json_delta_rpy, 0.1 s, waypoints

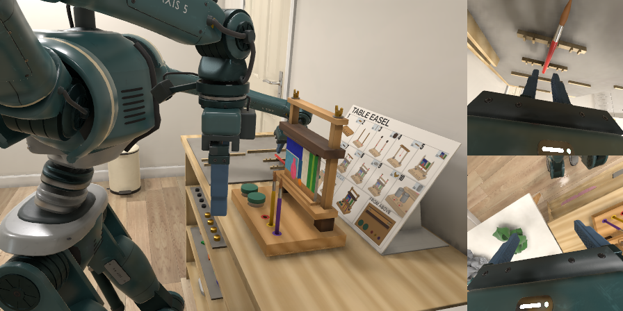R 302 -264 266, 0 0 -100, 0 100 0, 110. L 513 527 69, -16 60 -79, -97 -26 0, 26. Base. Camera 313 -747 483, 1 94 -33, 100 0 4

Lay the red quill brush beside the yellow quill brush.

{"right": {"position": {"x": 0.1, "y": 0.0, "z": 0.6}}, "left": {"position": {"x": 0.0, "y": 0.0, "z": -34.0}, "rotation": {"roll": -0.5, "pitch": 0.1, "yaw": 0.1}}, "base": {"forward": 0.0, "left": 0.1, "turn_left": 0.0}}
